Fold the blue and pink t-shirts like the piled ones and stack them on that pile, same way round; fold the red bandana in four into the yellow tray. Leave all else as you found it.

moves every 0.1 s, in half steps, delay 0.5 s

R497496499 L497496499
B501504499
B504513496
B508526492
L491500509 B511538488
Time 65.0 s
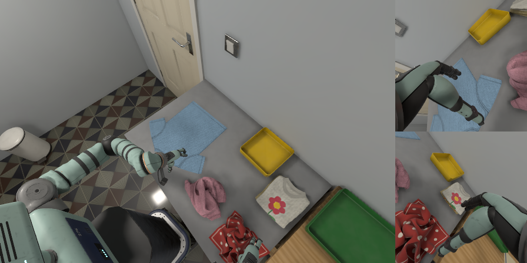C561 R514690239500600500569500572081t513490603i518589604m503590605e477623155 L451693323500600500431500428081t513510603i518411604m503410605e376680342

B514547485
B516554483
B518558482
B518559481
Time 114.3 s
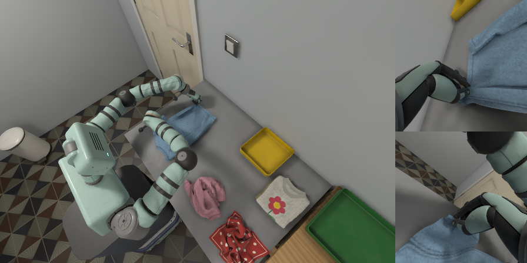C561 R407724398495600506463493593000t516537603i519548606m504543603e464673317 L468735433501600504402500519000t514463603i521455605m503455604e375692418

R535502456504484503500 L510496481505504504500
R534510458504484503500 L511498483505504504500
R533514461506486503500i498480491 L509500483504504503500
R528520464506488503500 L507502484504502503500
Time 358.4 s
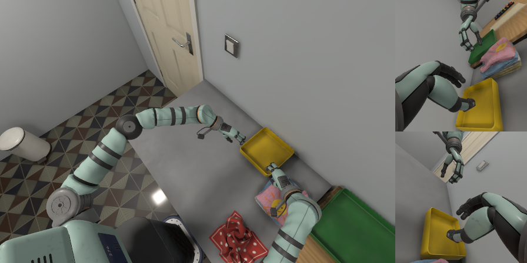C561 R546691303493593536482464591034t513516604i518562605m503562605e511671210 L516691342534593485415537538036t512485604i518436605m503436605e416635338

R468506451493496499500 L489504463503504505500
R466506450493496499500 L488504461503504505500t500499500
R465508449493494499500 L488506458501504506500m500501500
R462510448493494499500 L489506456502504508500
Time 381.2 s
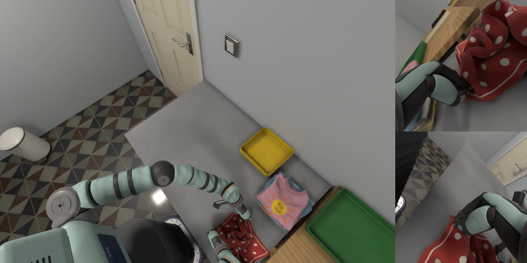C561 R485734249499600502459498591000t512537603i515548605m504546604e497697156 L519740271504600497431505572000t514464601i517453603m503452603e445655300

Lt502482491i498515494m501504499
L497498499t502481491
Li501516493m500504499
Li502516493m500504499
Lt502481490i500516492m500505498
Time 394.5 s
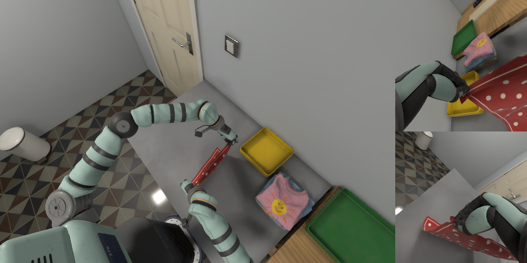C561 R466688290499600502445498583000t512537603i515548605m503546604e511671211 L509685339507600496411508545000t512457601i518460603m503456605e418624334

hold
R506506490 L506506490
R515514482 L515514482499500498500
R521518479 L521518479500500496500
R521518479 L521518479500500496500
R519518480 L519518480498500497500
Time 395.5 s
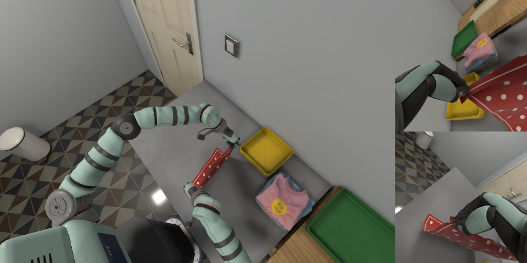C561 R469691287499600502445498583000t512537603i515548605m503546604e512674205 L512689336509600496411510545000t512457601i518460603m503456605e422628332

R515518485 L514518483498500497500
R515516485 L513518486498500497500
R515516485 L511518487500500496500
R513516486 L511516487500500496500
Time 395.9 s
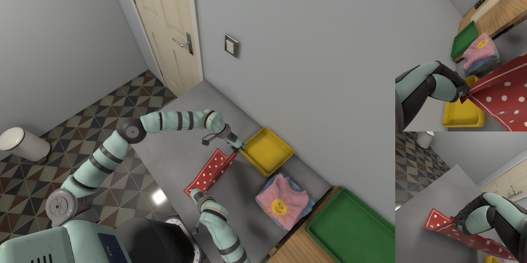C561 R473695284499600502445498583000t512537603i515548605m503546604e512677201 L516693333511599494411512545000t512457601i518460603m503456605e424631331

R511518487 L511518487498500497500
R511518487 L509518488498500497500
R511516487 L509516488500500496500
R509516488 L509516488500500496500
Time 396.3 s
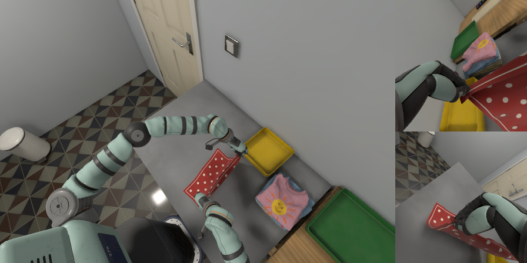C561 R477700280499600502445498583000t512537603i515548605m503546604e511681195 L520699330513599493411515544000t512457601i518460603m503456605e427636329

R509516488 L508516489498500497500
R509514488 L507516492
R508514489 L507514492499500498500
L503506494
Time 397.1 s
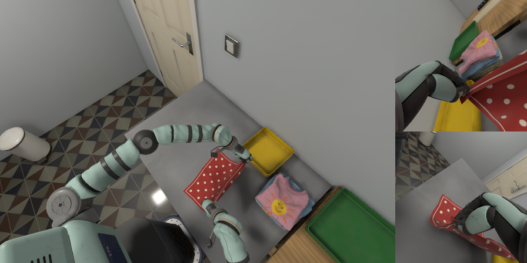C561 R483708275499600502445498583000t512537603i515548605m503546604e510685188 L525707325517598491412520544000t512457601i518460603m503456605e431645326

hold
R491500505 L491502505
R485504510 L487506510
R483508514e490514519 L484510513501500502500
R479510516e488516520 L481512515502500503500
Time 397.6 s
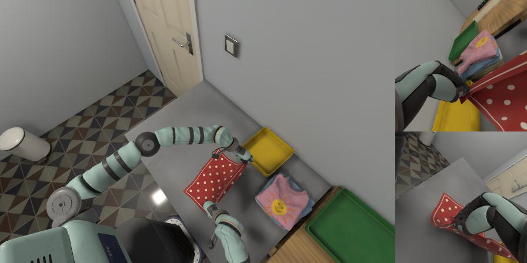C561 R483710275499600502445498583000t512537603i515547605m503546604e510685187 L526708325518598491412520544000t512457601i518460603m503456605e431646325

R477510517e489514522 L479512516503500505500
R478510519 L479510516
R477510520 L478512519504500503500
R474510519 L477514520504502503500
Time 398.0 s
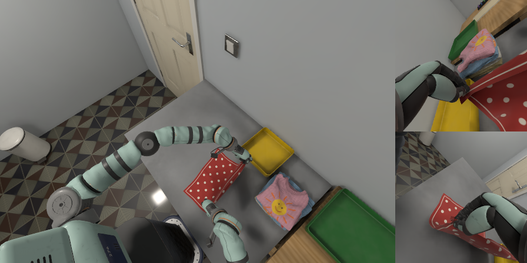C561 R481711277499600502445498583000t512537603i515547605m503546604e509687189 L524710327517598491412520544000t512457601i518460603m503456605e430647327

R472512520 L475512521502504503500
R471512523 L471510523503506505500
R470512524 L470512521503506505500
R470512524 L470512521502506503500
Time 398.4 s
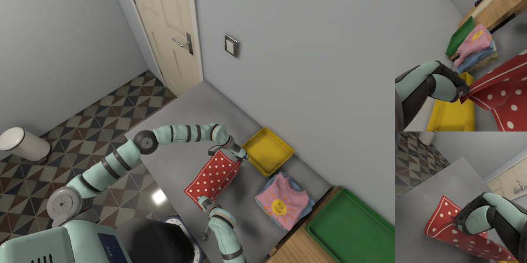C561 R477714281499600502445498583000t512537603i515548605m503546604e507689194 L520713331515599493412516544000t512457601i518460603m503456605e429648329

R471514523 L471514523502506503500
R472518520 L473516522502506503500i498512494
R472520520 L474518519502504503500
R474522519 L476520518504504503500
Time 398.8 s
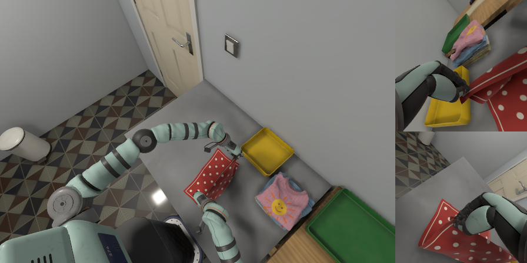C561 R472717286499600501445498583000t512537603i515547605m503546604e505691198 L516716335512599494413513547000t512457601i518460603m503456605e427649330

R476522518 L477522517504504503500t504484491
R477524517e475518516 L478524514502504503500
R480524513e476520514 L482524512502504503500
R483524510 L484524509501504502500
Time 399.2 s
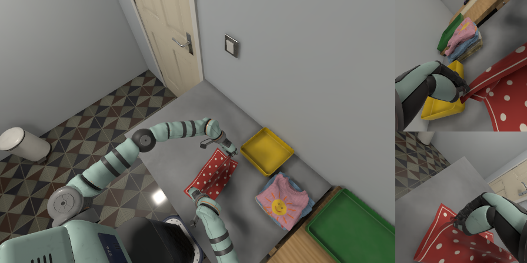C561 R466721292499600501445498583000t512537603i515547605m503546604e500694205 L510721341508599495415510551000t512457601i518460603m503456605e425652332

R486526508 L486524508501504502500
R488526507 L488522507503504501500
R489524504 L490522503503504501500
R489522504 L491520500
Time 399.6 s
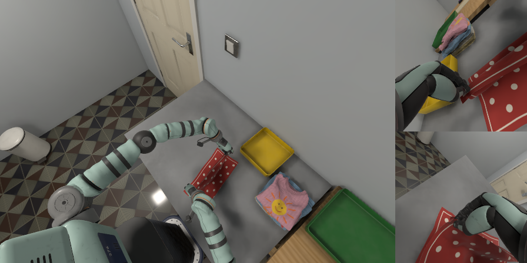C561 R461727296499600501445498583000t512537603i515547605m503546604e496698208 L506727345506600496416507554000t512457601i519461603m503456605e424657332

R492522502 L491512496e515534473
R494520501 L493506495e508522482
R495510498 Le504510491
hold
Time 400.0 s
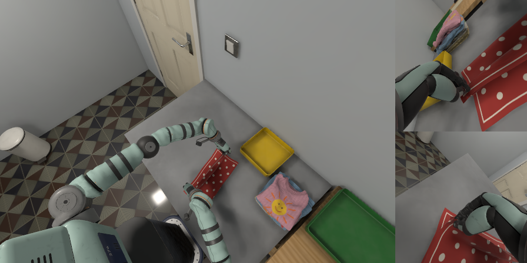C561 R459733298499600502445498583000t512537603i515547605m503546604e492701209 L504733347505600497418506557000t512457601i519460603m503456605e426664328

R499498498
hold
L495496496
R499502498 L494500497500496500500e494494510
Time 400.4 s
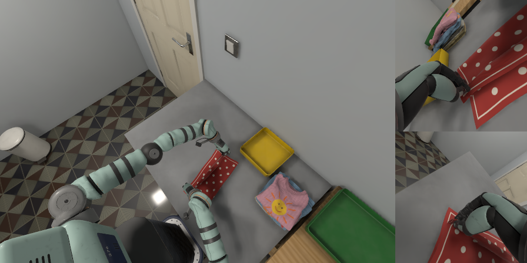C561 R458737299499600502445498583000t512537603i515547605m503546604e490702210 L503736347505600497418506557000t512457601i519460603m503456605e428668325

R499504498500498500500 L494504497500492500500e487486521
R498504497499496498500 L495504496500490500500
R498504497499496498500 L496504497500490500500
L496504497502488499500
R498502497500496500500 L495502496502488499500
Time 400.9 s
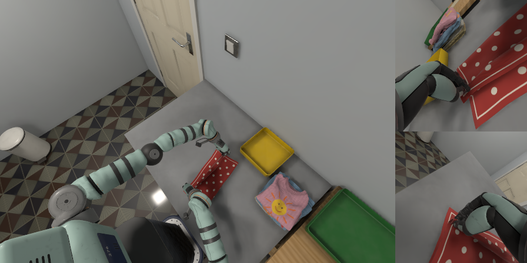C561 R458737299499600502445498583000t512537603i515547605m503546604e490702210 L503736347505600497418506557000t512457601i519460603m503456605e428669324

L495500498500490500500
R499500498498498501500 L495500498500492500500
Rt503515493i502487495m500495498 L497500499500494500500t503491495i498507496m501505497
Rt502502499i502495498m500501500 L497500499t501504501i499498500m501499499
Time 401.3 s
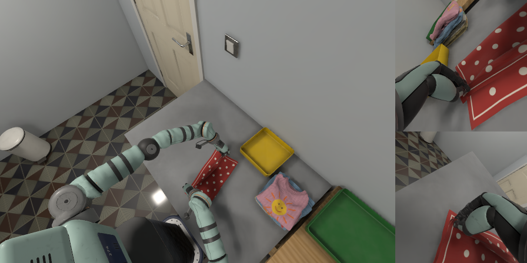C561 R458739299500600501443499582000t512537603i515548605m503546604e490702210 L503739348505600497413506549000t512457601i519460603m503456605e424665330

Rt501493502i502502500m500504501 Lt500514504i499490502m500495501
R498498497t501491502i500503500 Lt500516505i499490502m500494501
Rt501491502m500503500 Lt501518505i499491502m500495501
Rt501492502m500501500 Lt501513502i499493501
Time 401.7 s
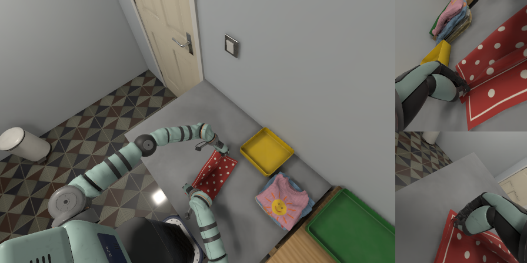C561 R458740298499600500441499581000t512537603i516548605m503546604e490702210 L502739348505600498410506544000t512457601i519460603m503455605e423663332

Rt501493501 Lt501510501
Rt501492501i500502500m500501500 Lt500508501i500499500
L496498497t500506500m500499499
Rt501492501i500503500m500503500 L496498500t500507500i501499500m500497500
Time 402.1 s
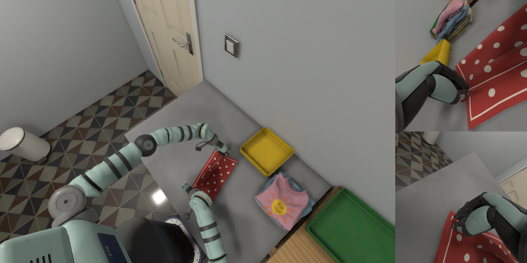C561 R458740298499600500441499581005t512532604i518549605m503550605e490702210 L502739348505600498410506543004t512467604i518452605m503450606e423663332

Lm500497500
R499500498t500493500i500503500m500504500 L495498498t500505500i500497500m500497500
L495498498t500504500m500497500
Rt500494500i500503500m500503500 L494498501t500504500i500496500m500497500
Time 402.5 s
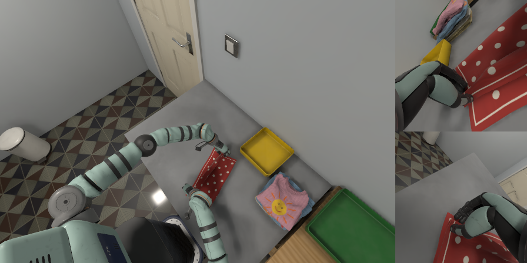C561 R458739298499600500441499581012t513526604i518551605m503551605e490702210 L502739348505600498410506543017t513477605i517447606m503448606e423663332

R499500498t501494500m500502500 L494500501m500497500
Rt501494500i500504500m500503500 L494500501t499504500i500497500m500497500
R496500497 L494498501t499505500i500497500m500497500
Rt501494500i500504500m500504500 L495498503t498505500i500497500m500497500
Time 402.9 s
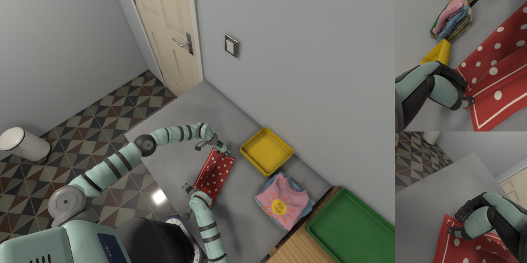C561 R457739298499600500441500581021t513521604i518554605m503555605e490702210 L502739349505600498410506543025t513482605i518445606m503445605e422663332

L495498503t498506500i500496500m500496500
R497500499i500503500m500503500 L494498501
Rt502496501 L492498502t498505500i500497500m500497500
R496500497t502498501i500501500 L492496502t498503500
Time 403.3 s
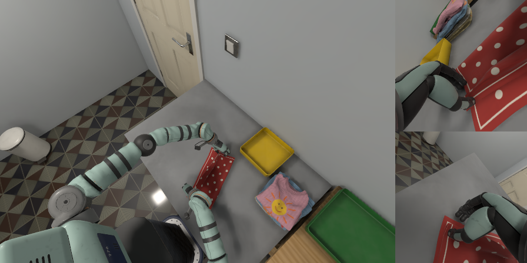C561 R457739298499600500441500581027t512517604i518558605m503558605e490702210 L501739349505600498410506543029t514483604i518441606m503442605e422663332

Rt502499501 L492496502t498502500
R496500497t503500501 L494498501t499500500
Rt503501501 L496496500t499499500
Rt503502500 Lt499499500
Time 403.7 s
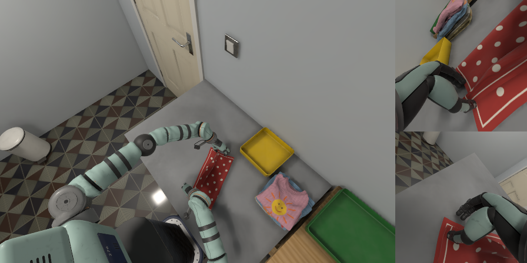C561 R457740299499600500441500581035t512514604i518562605m503561605e490702211 L500740351505600498410506543039t513488604i518437606m503437606e421664333

Rt503503500 Lt499498500
Rt503503500 Lt500498500
Rt503503500 Lt500497500
Rt502503500
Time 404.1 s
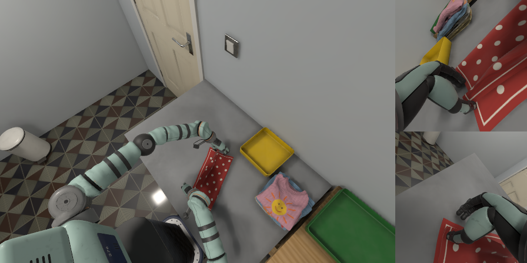C561 R456739298500600500441500581036t512513605i518562605m503562605e490702211 L500740351505600497410506543041t512489604i518436606m503436606e421664333

Rt502503500 Lt500498500
Rt502503500 Lt500498500
R499496498 L496492497
R499492498t501503500 L495488498
R499486498 L493482499
R501478497t499500500 L490478499
R501476497t498499500 L490474499
R501474497500504500500 L490472499500496500500i500501500
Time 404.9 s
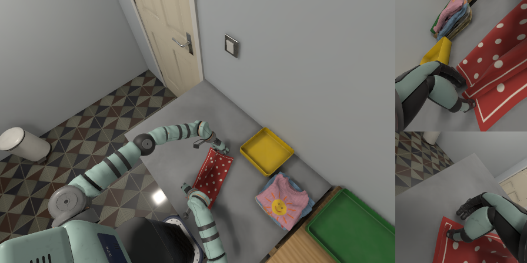C561 R456739298500600500441500581033t513516605i518562605m503562605e490702211 L500739352505600498410506543037t512486604i518436606m503436606e421664333

R502474495500506500500 L489474497500494500500
R502474495500506500500 L489474497500496500500m500501500
R503476494500506500500 L489474497500496500500
R505478493500506500500 L489476497500494500500
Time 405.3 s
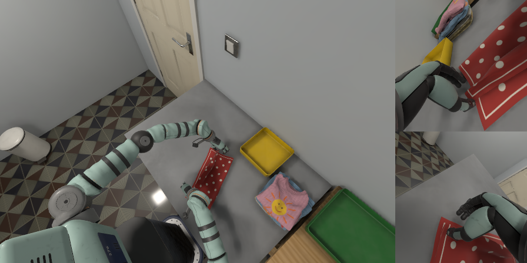C561 R456736298500600500441500581031t514518605i518562605m503562605e491701211 L498736352505600498410506543036t512485604i518436606m503436606e418659336

R505480493500506500500 L490480494
R505482493500506500500 L492482493500498500500
L494486497500498500500
R500494496
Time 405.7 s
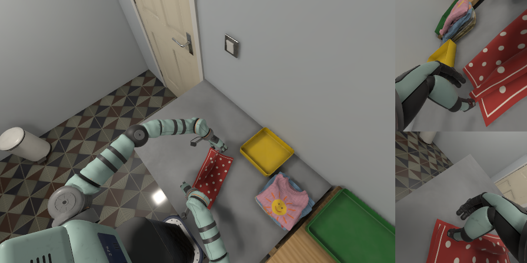C561 R457731298500600500444500583032t513518605i518562605m503562605e493699211 L496731352505600498409506540036t512485604i518437606m503437606e415652340

hold
hold
R507498492503496501500 L503496489t500499500i500501500m500501500
R516498487503494501500i500499500m500499500 L509496479501500502500t501497500i500503500
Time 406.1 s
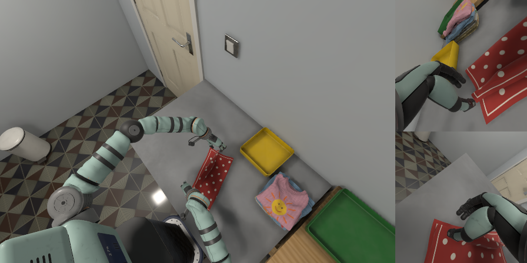C561 R458728297500600500448500585032t513518605i518562605m503562605e494698210 L495728352506600498408506538035t512485604i518437606m503437605e413649341

R521498484503492501500 L511496475502502503500t501492499i500506499m500503499
R523498483501490502500t500501500 L514498472503502505500t500498500i500501500m500501500
R526498481501488502500e506502483 L516498471503502505500
R528498480504488503500i500499500m500499500e507502480 L517498472502502503500i500499500
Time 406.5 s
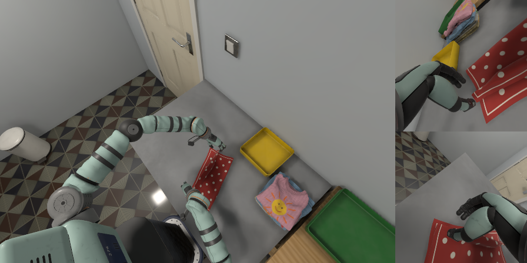C561 R458728297500600500448500586032t513518605i518562605m503562605e495698210 L495727352505600498407506537035t512485604i518437606m503437605e412648342

R530500479504488503500e511498478 L518498471502502503500t500501500m500501500
R530500479503486501500t500501500i500499500m500499500e511496483 L518500471501502506500i500501500
R532500480503486501500 L519500473502502508500t500496499i500503499m500502499
R531500483502486503500t500501500i500499500m500499500 L521502472503502505500t500498500i500501500m500502500
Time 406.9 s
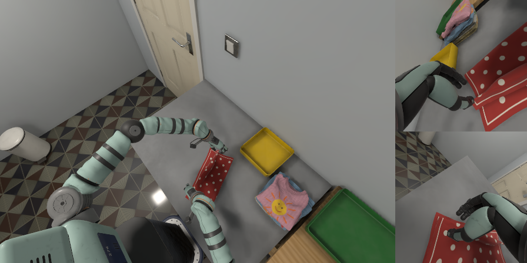C561 R462728294499600502443498582031t513518605i518561605m503561605e497698206 L497727348503600499408503538027t513480604i518441605m503439605e416647340

R531502481502484503500t500505499i500499500 L520504475502500503500t500497500i500502500
R529504482504486503500t500501500 L521506477502500503500t500494499i500504499m500502499
R531508483503490501500 L523512480t500501500i500500501m500501500
R530514484500494500500 L521518484i500499500
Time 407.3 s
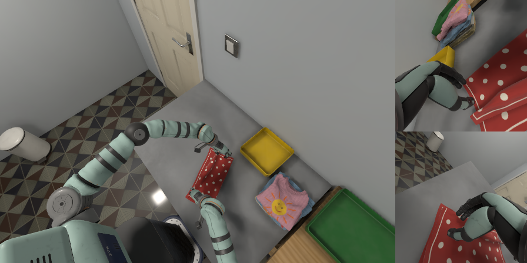C561 R469728290497600504435495576029t513518605i518560605m503560605e499698201 L501728342499600500408499540030t513482604i518440605m503439605e421646336

R524520486 L515520490m500499501
R518524492 L506522494i500499500
R507526496 L500520496
R501526497 L496520497
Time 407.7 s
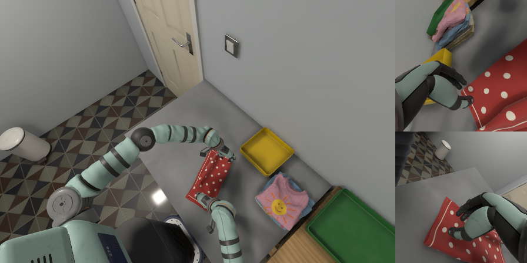C561 R476729286494600506427492568025t513521604i518559605m503559605e501697197 L506730337495600502409495540024t513478604i518443605m503441605e427648330

R499522498 L497518499
R497518499 L496516497
R497510499 L496508497
hold
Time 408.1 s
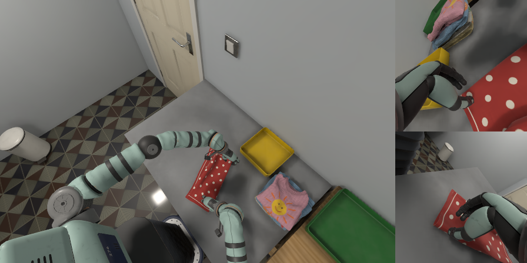C561 R482734283493600506426491566026t513520605i518559605m503559605e501698195 L510735335495600502409495540026t513480604i518442605m503441605e431655326

hold
hold
hold
Rt500501500 Lt500499500i500501500m500501500
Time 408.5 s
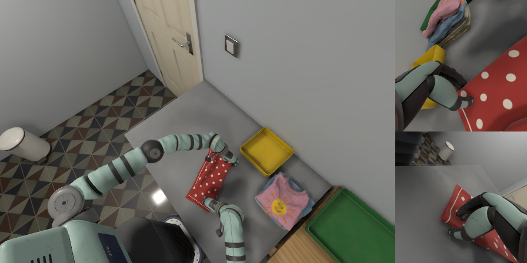C561 R482740283494600505426492566026t513520605i518559605m503559605e499700195 L510739335495600502409495540026t513480604i518441605m503441605e431660324

R497502499t500506499i500497500m500498500 Lt500495499i500504499m500503499
Rt501513497i500493499m500496499 L496498500t501487498i500509498m500505499
R497502502t501517495i500490497m500495498 Lt501485496i499511497m500506498
Rt502522492i499487496m500492498 L496496500499500498500t502480493i499514496m501508498
R496498500500500500500t502518493i499488496m500493498 Lt502481492i499513495m501508497
Rt502514494i500491497m501494498 L495494498
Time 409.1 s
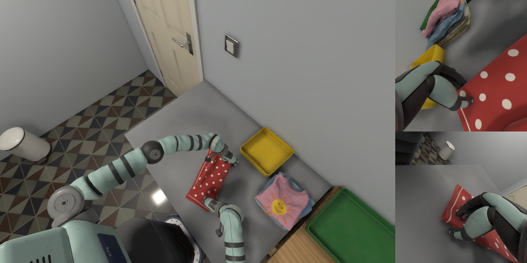C561 R482740283494600505426492566026t513520605i518559605m503559605e499700195 L510740335495600502409495540026t513480604i518442605m503442605e431661323

Rt502513494i500489496m501494498 L495494498501500497500i500511496m500505499
Rt502513494 L495496498
R497498499499500498500t502514494i499488496m500495499 Lt502486494i500513495m500504499
Rt502515493i499487495m500495499 Lm500504499
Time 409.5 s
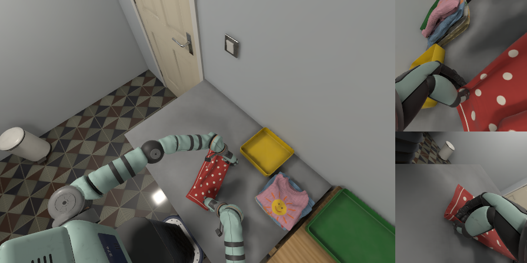C561 R482740283494600505426492566001t513537600i517549603m503553603e499700195 L510740335496600501409496540001t514465600i517453603m504449603e431661324

R497498499i499486495m500494499 L495496498499500498500t502485494i499514495m500505499
R497498499t502516492i500485494m500494498 Lt502484493i499515494m500506498
Ri500485494 Lt502483492i500516493
R497498499t503517492m500494498 L496498500t503482491i501517493m500506497
